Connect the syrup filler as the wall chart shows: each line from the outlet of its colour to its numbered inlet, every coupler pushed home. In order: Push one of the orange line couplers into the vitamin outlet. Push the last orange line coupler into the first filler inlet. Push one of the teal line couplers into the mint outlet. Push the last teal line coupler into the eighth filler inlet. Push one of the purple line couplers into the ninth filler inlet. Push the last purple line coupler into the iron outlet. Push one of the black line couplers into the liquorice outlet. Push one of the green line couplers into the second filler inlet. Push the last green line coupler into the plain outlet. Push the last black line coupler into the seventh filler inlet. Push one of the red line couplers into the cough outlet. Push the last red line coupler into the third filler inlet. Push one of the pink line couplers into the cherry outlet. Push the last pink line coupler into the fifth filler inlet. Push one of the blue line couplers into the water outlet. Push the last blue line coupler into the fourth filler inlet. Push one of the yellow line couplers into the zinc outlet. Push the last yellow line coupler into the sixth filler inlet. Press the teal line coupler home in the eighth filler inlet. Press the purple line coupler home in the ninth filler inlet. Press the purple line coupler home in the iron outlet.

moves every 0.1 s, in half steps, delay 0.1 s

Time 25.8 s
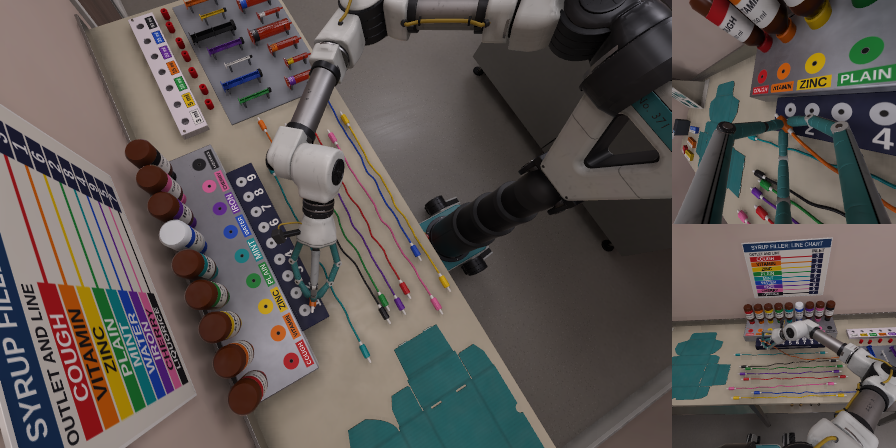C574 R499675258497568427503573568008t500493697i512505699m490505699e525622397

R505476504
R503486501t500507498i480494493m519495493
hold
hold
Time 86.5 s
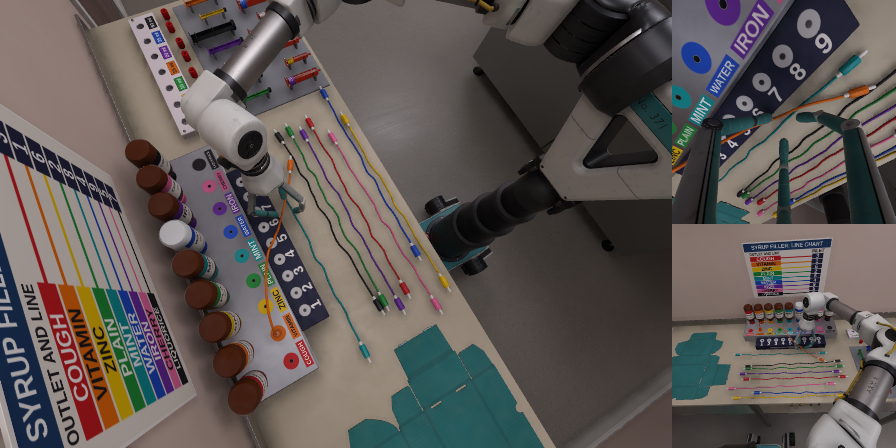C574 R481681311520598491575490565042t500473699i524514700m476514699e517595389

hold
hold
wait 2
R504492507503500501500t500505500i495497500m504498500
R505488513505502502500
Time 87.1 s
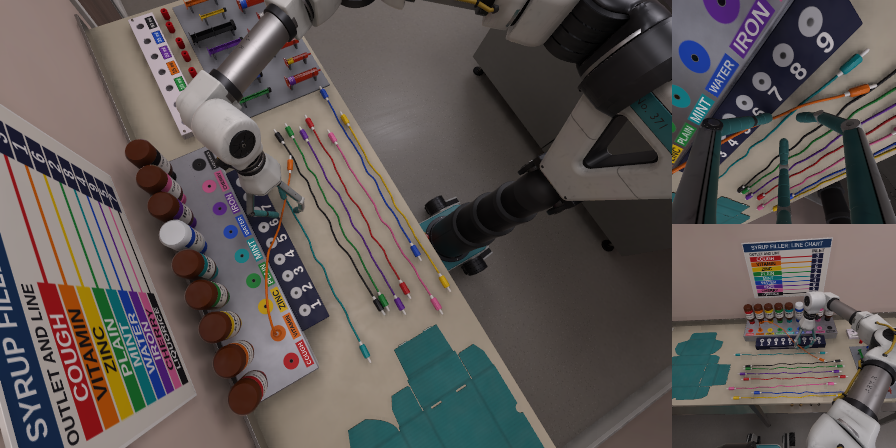C574 R481681310521597491575489565042t500473699i524514700m476514699e517595389

R506480524517502502500t500505500m504498500
R507476535531504506500t500503499i496497498m503498499
R509480543547504511500t500507498i490494497m509495498
R510488549560506515500t500500501i500500501m501500500
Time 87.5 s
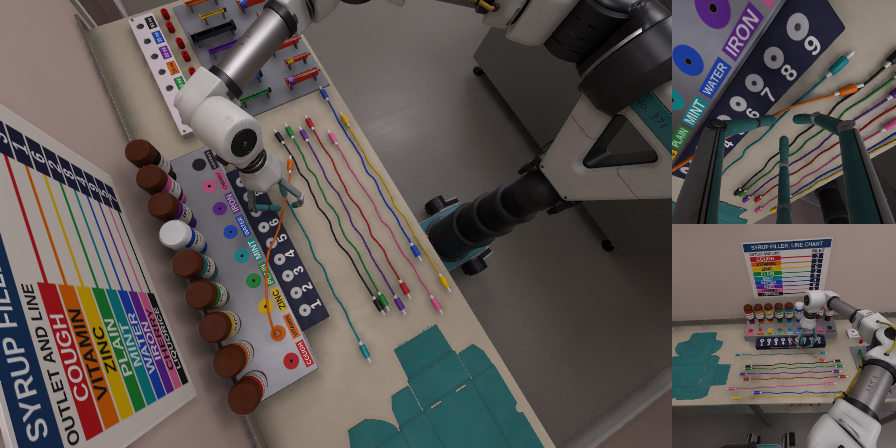C574 R481679314520598498576486564030t500479699i519511699m481511699e517593388

R511500551571506518500t500498501i503502501
R511512553578506522500e484478407
R511524551577506524500i502501500e484488395
R510528544573506526500
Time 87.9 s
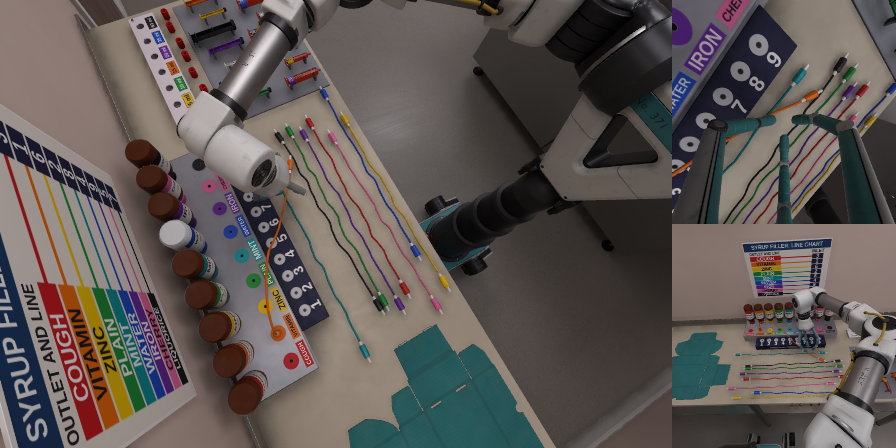C574 R482678324512595530579472554029t500479699i518510699m482511699e514588378

R510530535565504524500
R507528526554502521500
R505520513538502516500
R506510506524500510500
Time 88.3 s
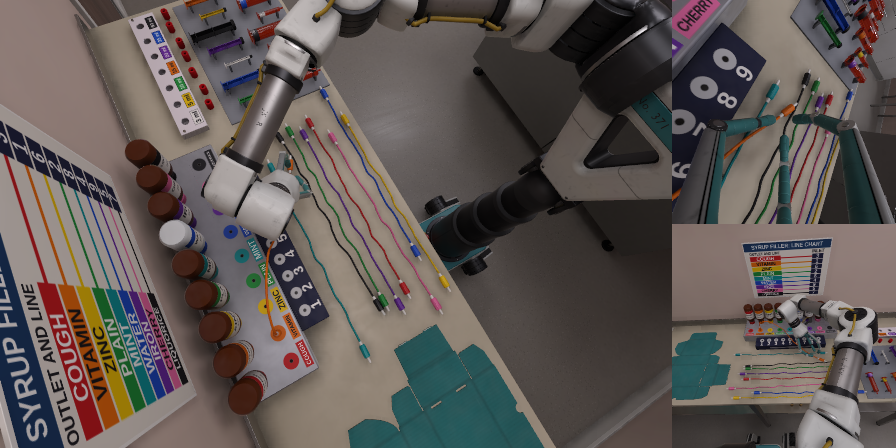C574 R482683333502577564585465539029t500479699i519510699m482511699e513590360

R504504503
hold
hold
hold
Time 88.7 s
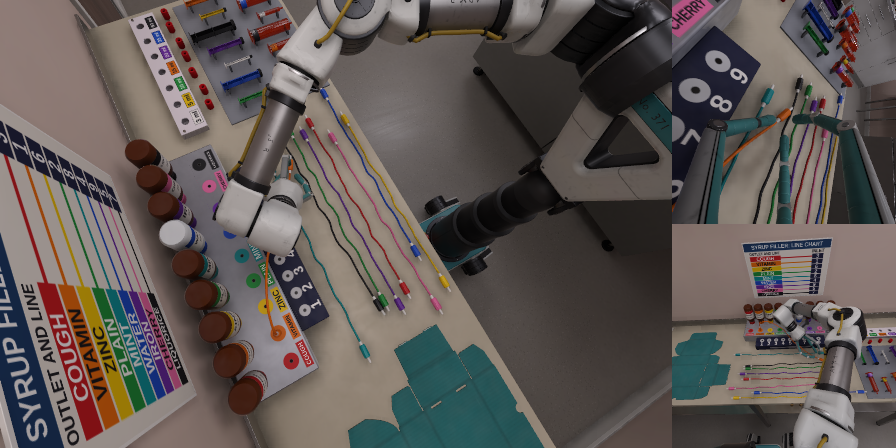C574 R482684334499572570586465537029t500479699i519510699m482511699e513591357

hold
R504498507498500501500t500502500i497499500m501499500
R502500517t500506498i492496498m507496498
R502506529496500500500t500501500i498499500m501499500
R501512536496498500500t500498501i502501501m498501501
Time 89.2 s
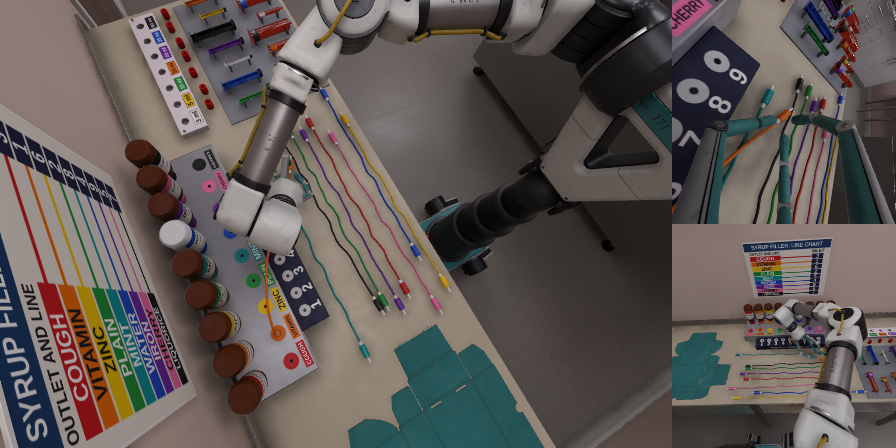C574 R482684335499572569586466537020t500483698i514508698m486509698e513590360

R501520536496498500500
R501526531496498500500
R502530521
R502530512
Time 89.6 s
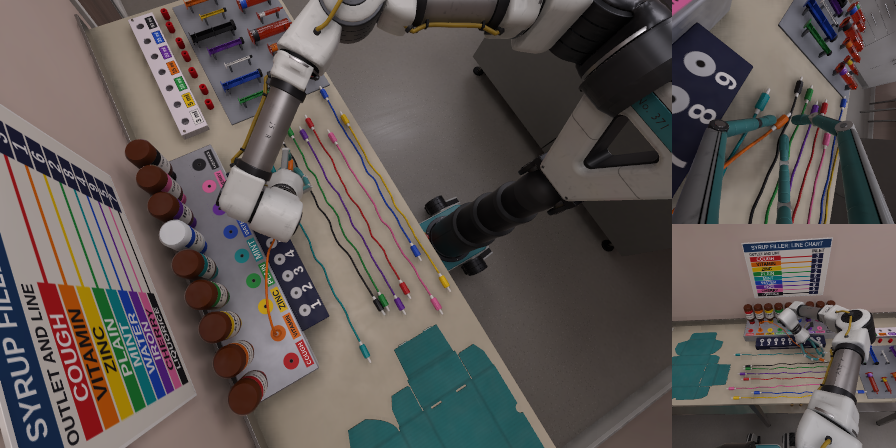C574 R482687340498574568586466539028t500480700i517510700m482510699e513591364

R502524504
R503518501
R505510502
R508506507502500499500
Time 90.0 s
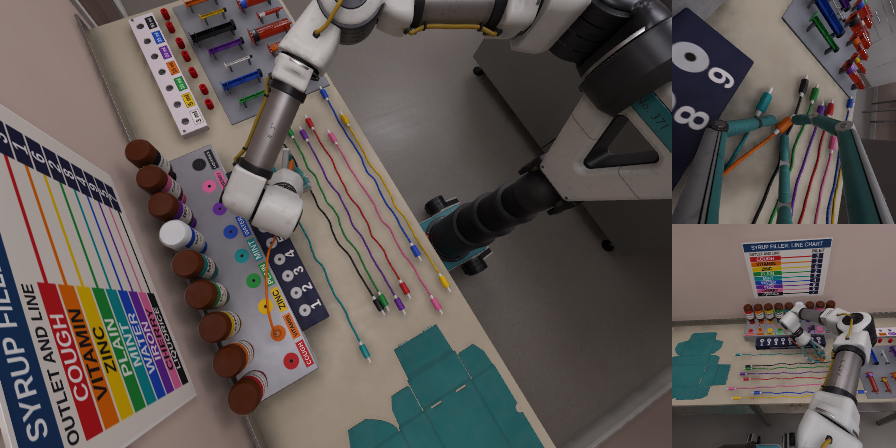C574 R482691341498574567586467539027t500480700i517510700m483511699e513593365

R507508508m498498501
R507508508504500500500t500502500i497498500m500498501
Rt500504501i495497500m502497501
R504508507t500504501i495497500m502497501
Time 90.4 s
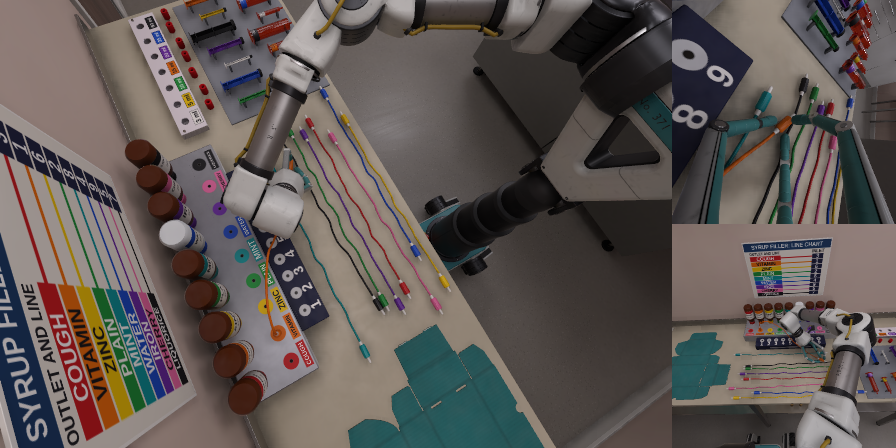C574 R482691342498574568586466539022t500483699i516509700m486510699e513593364

R503506505t500504501i495497500m502496501
Rt500505500i495497500m502496501
Rt500499500i495497500m498498500
Rt500504499i495497498m502495499
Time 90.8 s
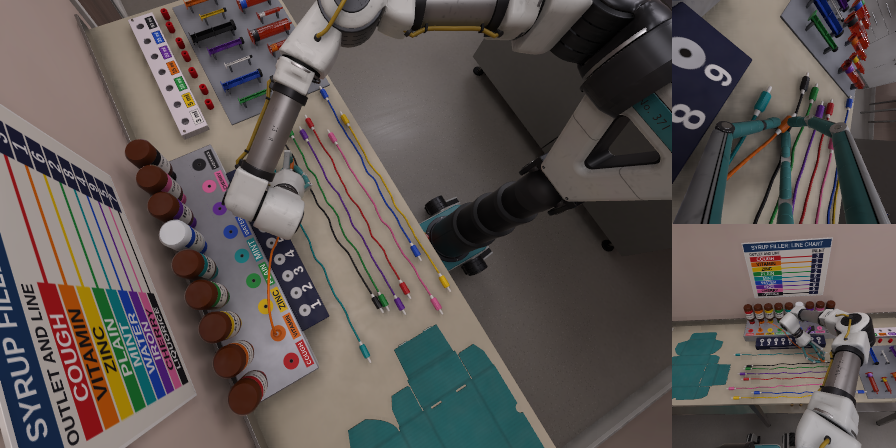C574 R482692342498573568586466538013t500488700i511506700m489510700e513594364

Rt500509497i489493495m509491496
hold
R503500501t500509497i488493495m510491496
R503494501t500510497i487492495m511491496
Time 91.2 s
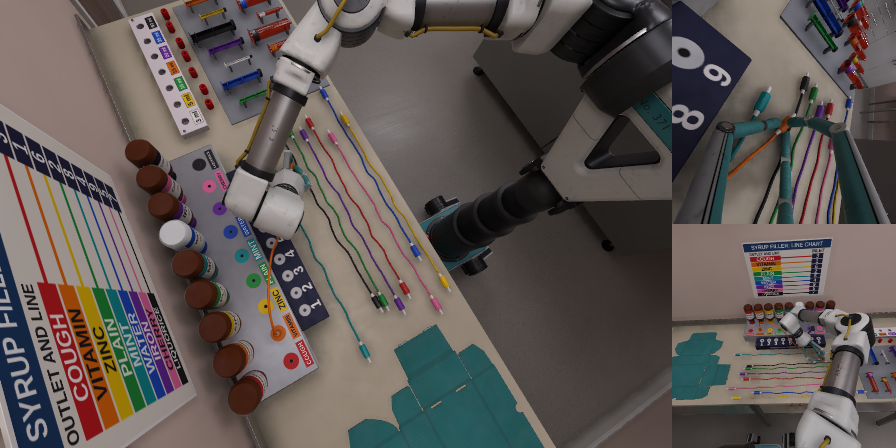C574 R482692342498573568586466538012t500489699i510506700m490509699e513594364

R504484498t500511496i486491494m512490495
R503472494t500512496i485491494m514489494
R504460491t500513495i485491494m515488493
R504454486t500510496i491495496m512490495
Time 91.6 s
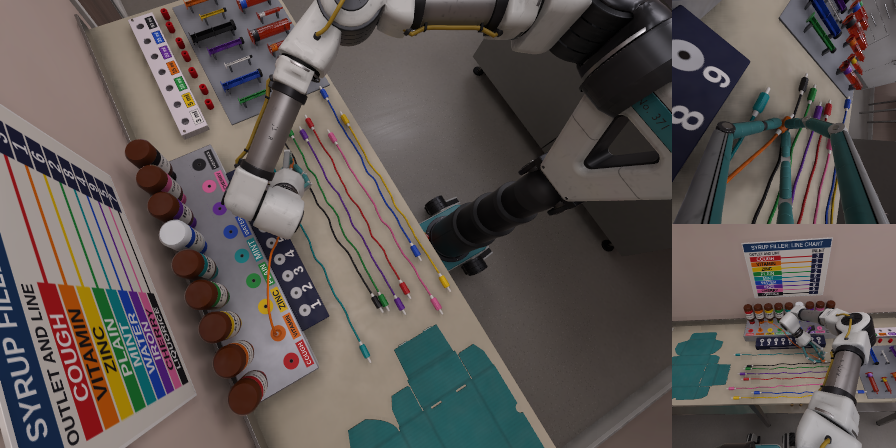C574 R482690342498573568586466538008t500489699i506503698m490509699e513593365

R503454489i491495497
R503462489t500510497
R503474494
hold
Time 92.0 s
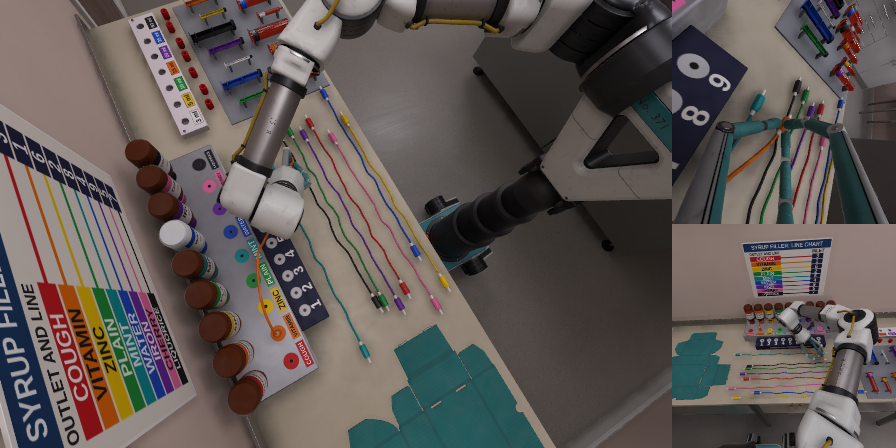C574 R482684341498573568586466539008t500489699i505503698m490509699e513590365

hold
hold
hold
hold
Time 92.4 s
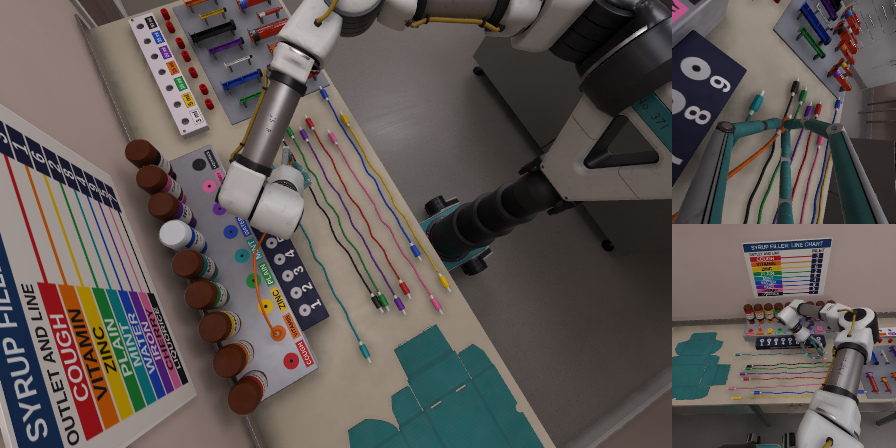C574 R482683340498573568586466538008t500489699i505503698m490509699e513589365

hold
R508486485495504507500
R514472467491510516500
R527450436480518531500
R538434407470528546500
R549424376457538559500e504450500
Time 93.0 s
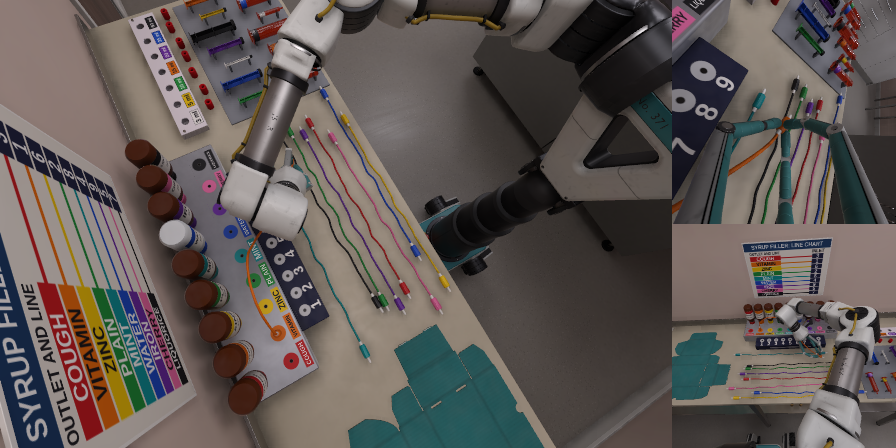C574 R484679334495577564591477535008t500489699i505503698m490509699e513585366

R559426352446550568500
R566442332436558571500
R572462318426566569500
R576478312417570565500
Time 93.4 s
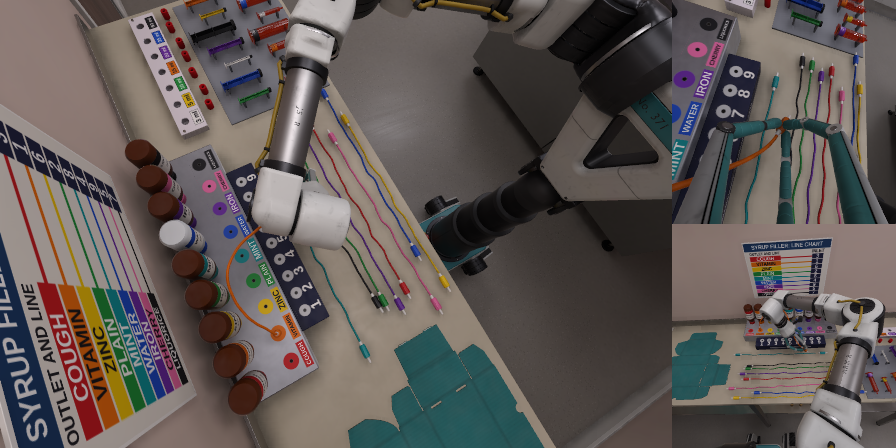C574 R491669311479587543598518511007t500489699i504502698m490509699e514579363

R575488310411574559500i493496497m512489495
R572494318408572548500e500512445
R565498326409566538500
R551502345415558528500t500511496i492496496m512488494
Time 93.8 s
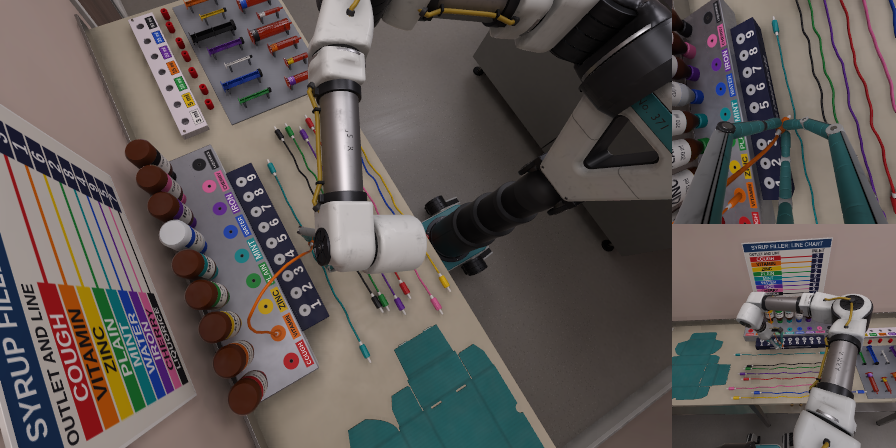C574 R500668283462591517585541468007t500489699i504502698m490509699e514580356

R532508365426548519500t500513496i490495496m514487494
R504512393443536513500t500514495i489494495m516486493
R480516420461524507500t500510497i493496497m511488495
R460514447475514504500
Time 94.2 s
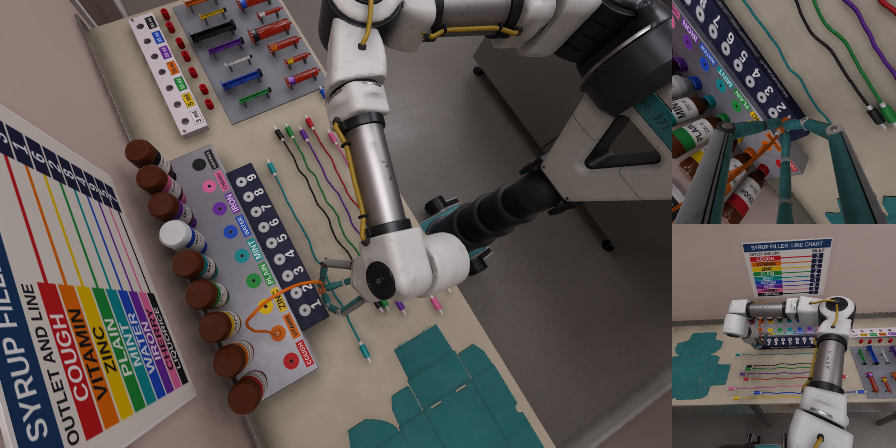C574 R505669259452587492566530431006t500490699i504502698m490509699e514584347

R454512466488506502500
R458506482
R469502489
hold
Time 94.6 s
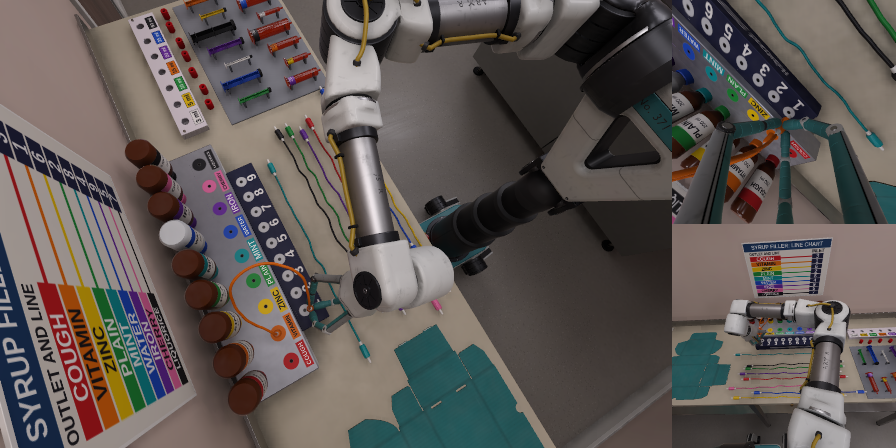C574 R498671251450585486561523424007t500489699i504502698m489509700e514588346

R494498497
hold
hold
hold
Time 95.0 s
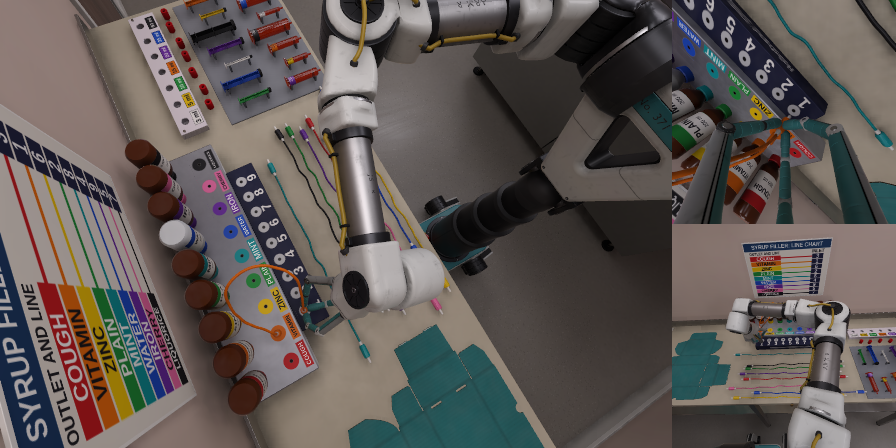C574 R496671251450585486561523424007t500489699i504502698m489509700e514588346

hold
R502506499502498499500e500498500
R502512499502496499500
R502518499504496498500
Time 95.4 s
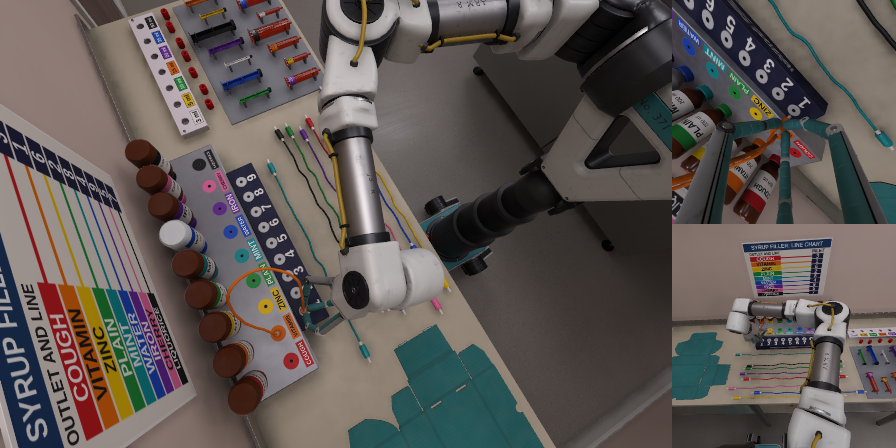C574 R496671251450585486561523424007t500489699i504502698m489509700e514588346

R502518499504496498500
R502516499504496498500
R502514499
R502514499t499511496i494496497
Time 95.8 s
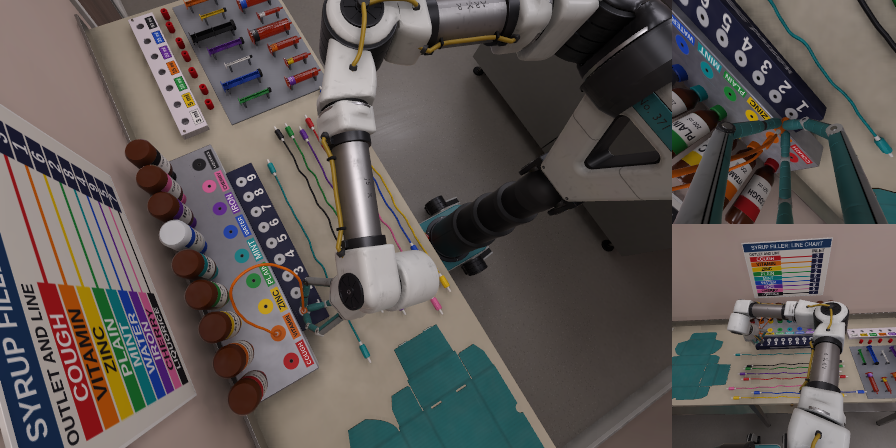C574 R496675251451586486563524426007t500489699i504502698m489509700e514589345

R503512501
R503508501
hold
Rm513487494
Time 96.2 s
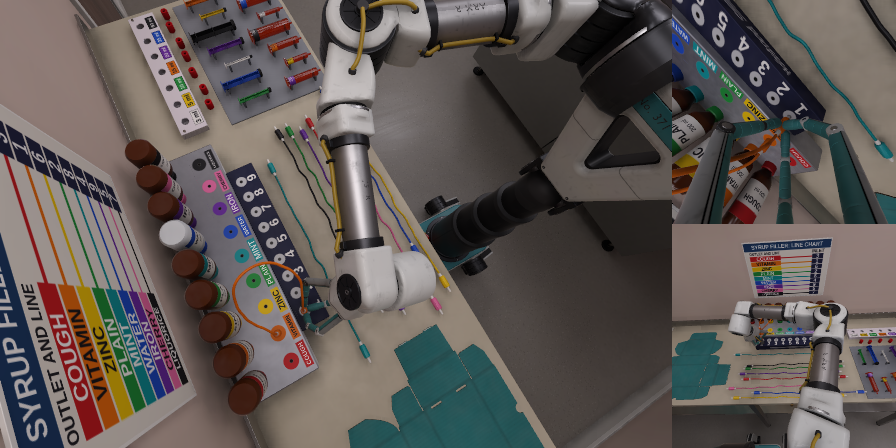C574 R496677251451586486564524427006t500489699i504502697m489509699e514590345

R502502499t499513495i492495496m514486493
Rt499514495i490494496m516485493
Rt499515495i489494496m517485492
R502502499t499517493i486492494m520483490
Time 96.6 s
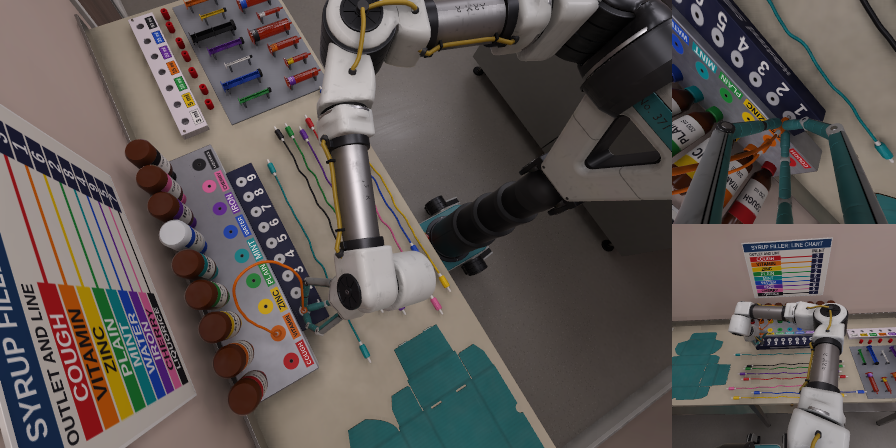C574 R496677251451586486564524427006t500489699i503502697m489508699e514590345

R502508499t499522491i481489490m525480486
R502516499t499523491i480489490m526479486
R502522499i482489491m522485489
R504522500i482489490
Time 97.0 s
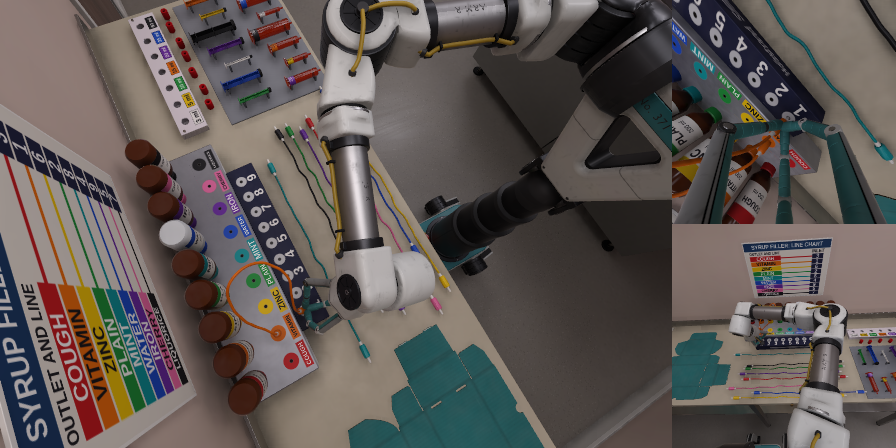C574 R496678251452586486564524427000t500493698i500500696m494505697e514591345

R503520501t500497502i505503504m497500502
R502518499t500500502i503501504m499498502
Ri502501503
Rt500505500m503496500
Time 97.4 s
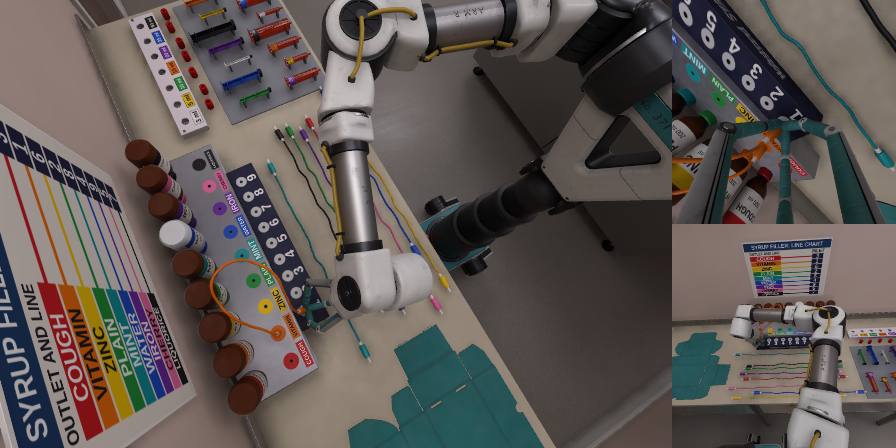C574 R496681251452586486564524427002t500491700i503502699m493506699e514593345

R502498499t500506500
R501492497m504496500
Rt500506499m504495500
Rt500508497i494496498m506494497
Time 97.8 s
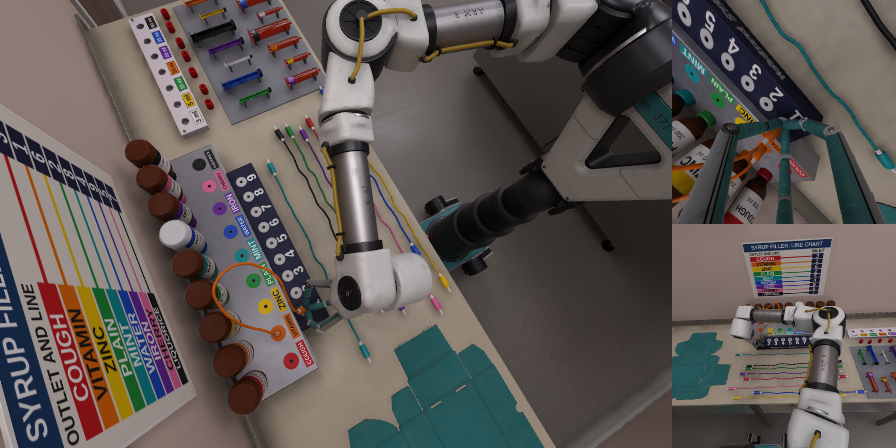C574 R496681251451586486564524427001t500492701i503502700m493507701e514593345

Rt500517493i483490492m516488491
Rt500524489i474485486m526482485
Rt500526488i472484484m528480484
hold
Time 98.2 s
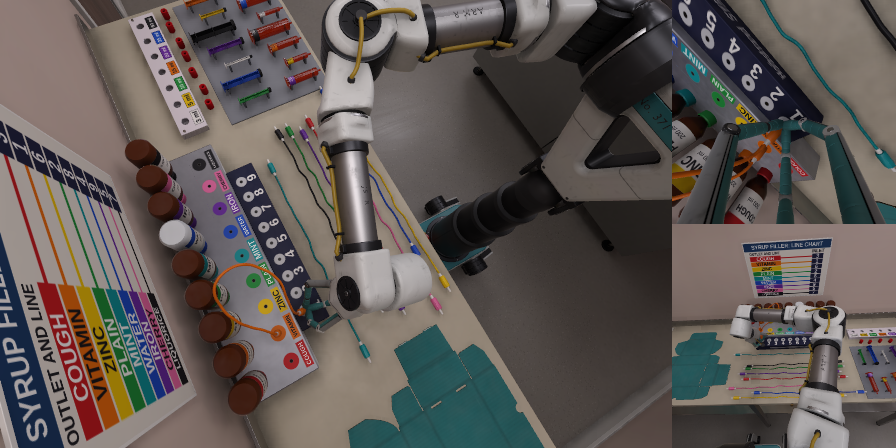C574 R496681251452586486564524427000t500495700i502501699m497506699e514592345

Rm525482486
hold
hold
R502496499t500520491i476486487m522483488
R504496500t500507496i490495494m508491494
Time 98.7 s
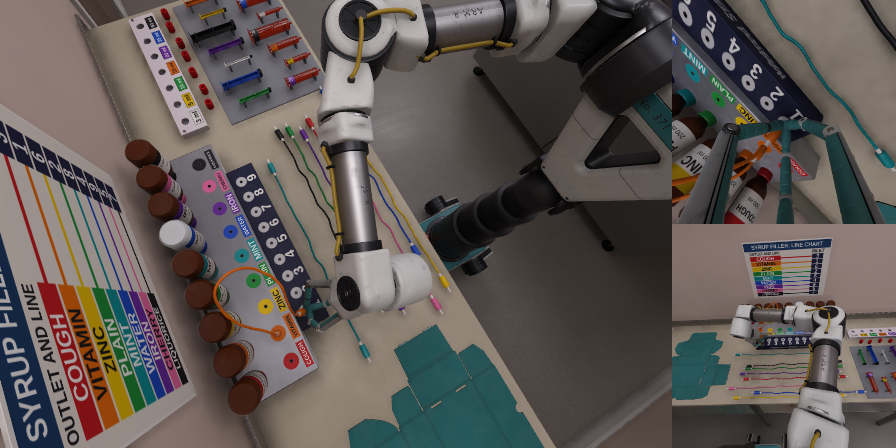C574 R496681251452586486564524427000t500495699i503501699m497506699e514592345

Rt500492499i507504499m492500499
R506496499t500486500i513508500m487504500
Rm488504502
R504496500t500493501m492504502
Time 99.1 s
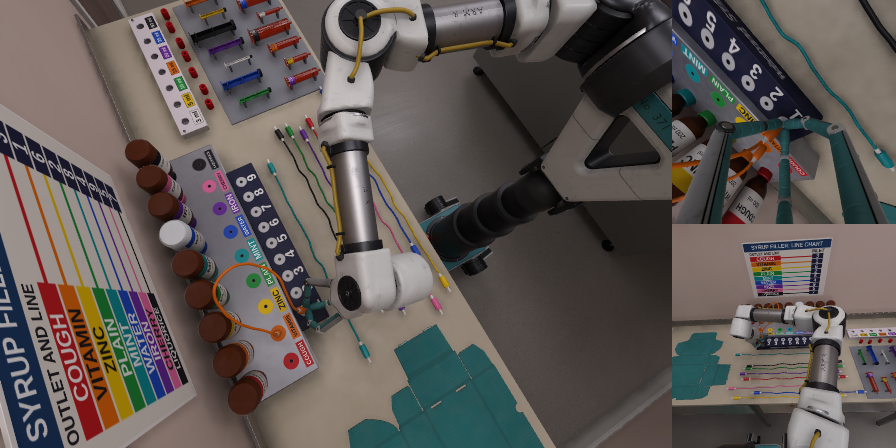C574 R496681251452586486564524427016t500484699i512507699m488507698e514592345

R504494500m498501501
R502490499
R499486498
R495482496
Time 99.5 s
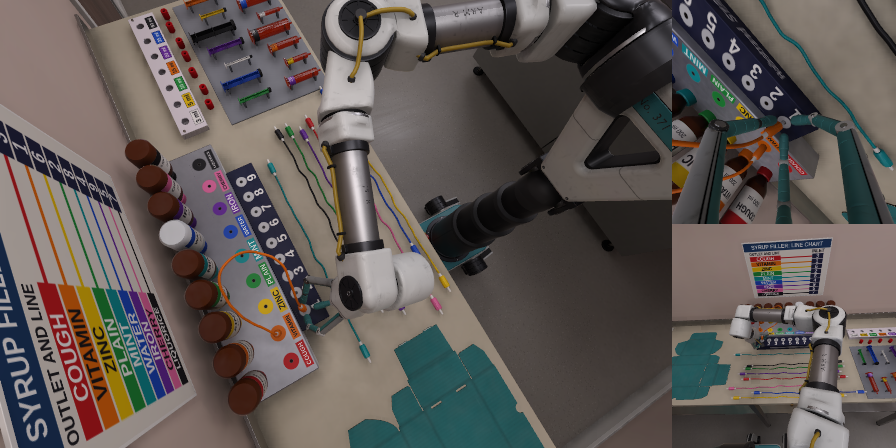C574 R497680251452586486564524427025t500481699i516509699m484509700e514592345

R489482492t500501500
R485484490
R484488491
R485494490
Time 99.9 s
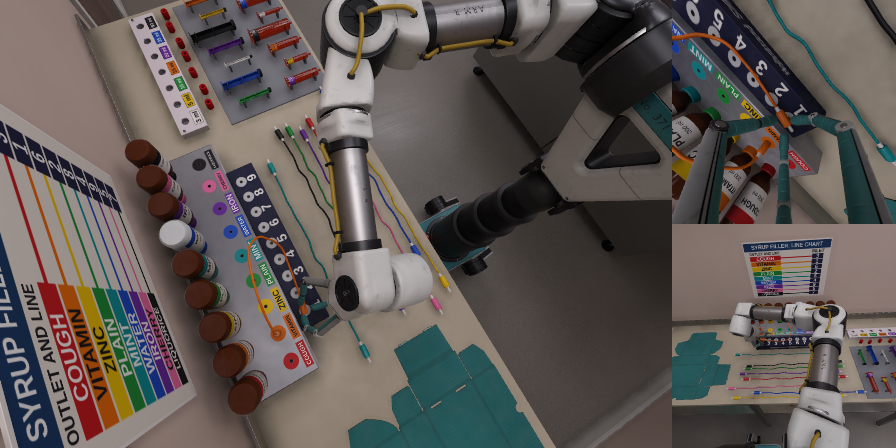C574 R495678250452586486564524427025t500481699i516509699m484509700e514591344

R489496492
hold
hold
hold
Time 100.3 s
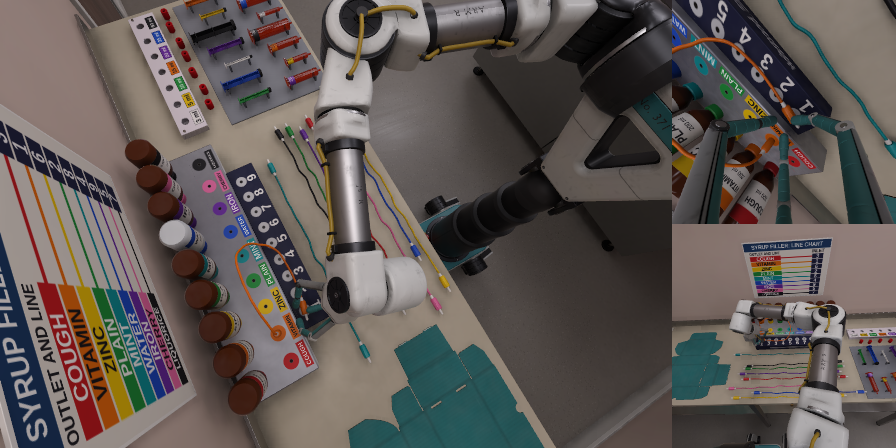C574 R493677249452586486564524427024t500481699i516509699m484509700e515591344

Rt500503500i498499501m503498500
Rt500505500i496498501m505497500
Rt500505500i496498500m505497500
Rt500505500i495497500m505497500
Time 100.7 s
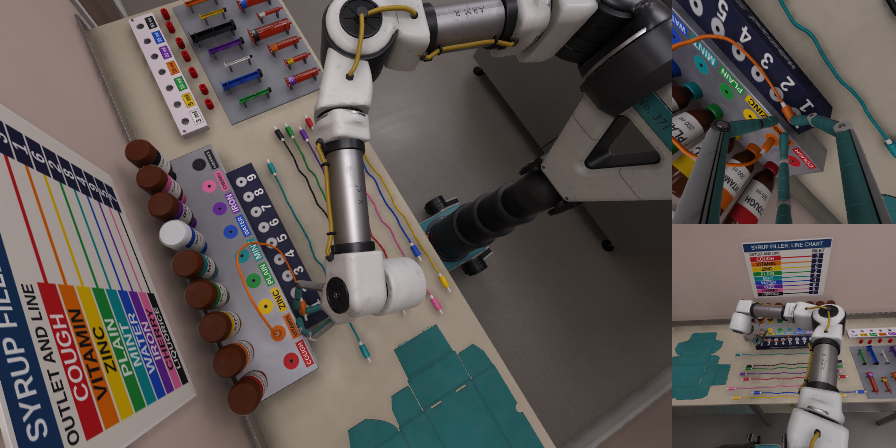C574 R493677249452586486564524427017t500485699i513508700m487507700e515591344

Rt500505500i495497500m505497500
Rt500505500i495497500m505497500
Rt500505500i495497500m505497500
Rt500505500i495497500m505497500
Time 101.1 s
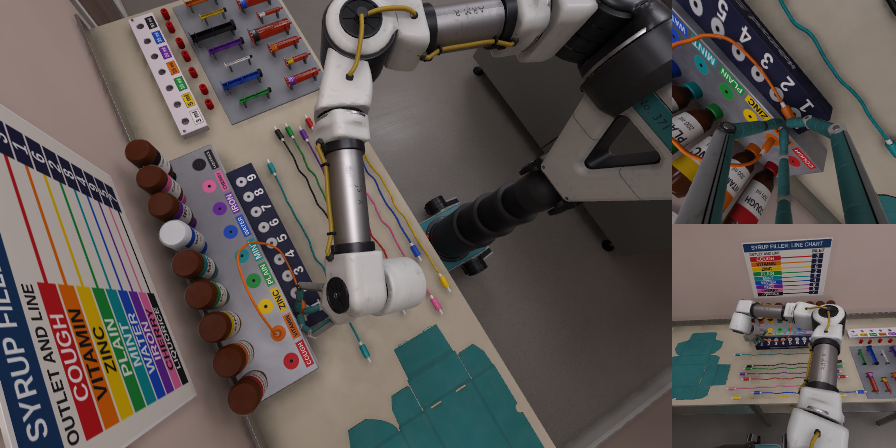C574 R493678249452586486564524427005t500491699i508505700m493504700e515591344

Rt500505500i495497500
R505498502t500505498i494497497m507496497
R509500504t500506498i492496497m508495497
R512500505t500506498m509495497
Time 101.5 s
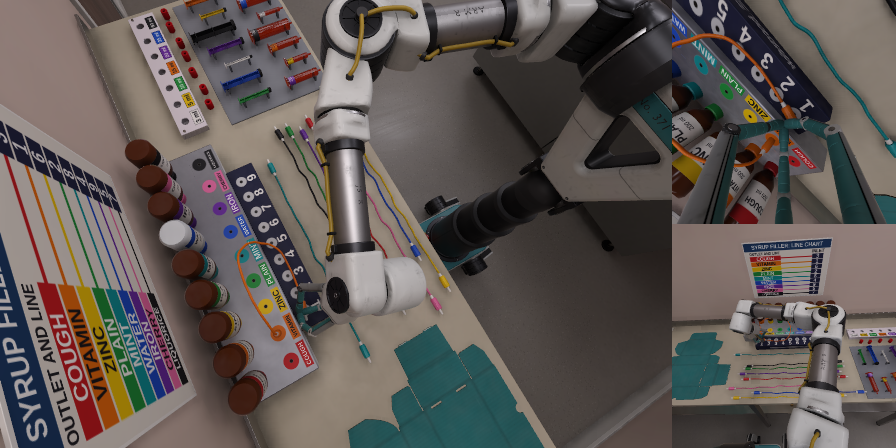C574 R493678249452586486564524427000t500494700i505503700m495503701e515591344

R514502506m508495497
hold
hold
hold
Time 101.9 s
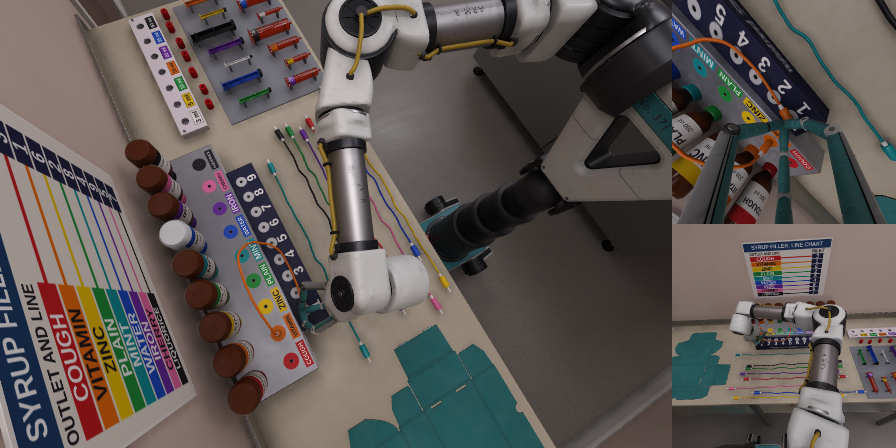C574 R494678250452586486564524427000t500495700i505503700m495503701e514591345

hold
hold
R502492499t500505498
R504484500i493496497m508496497e499488503
